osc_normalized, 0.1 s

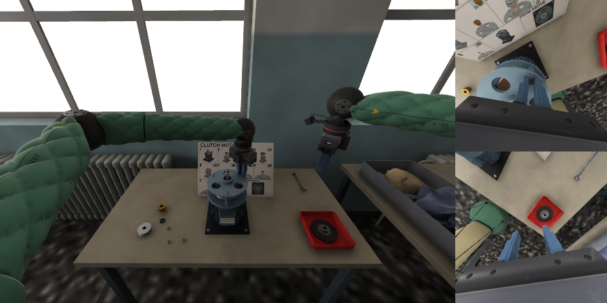R 634 -329 372, 0 0 -100, 77 -64 0, 46. L 758 -65 240, 0 0 -100, -65 -76 0, 12. Base. Head 0 30. Camera 154 -4 709, 86 0 -51, 0 -100 0

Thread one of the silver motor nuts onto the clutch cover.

[0.000, 0.000, 0.000, 0.000, 0.000, 0.000, 0.16, 0.000, 0.000, 0.000, 0.000, 0.000, 0.000, 0.50, 0.000, 0.000, 0.000, 0.000, 0.000]
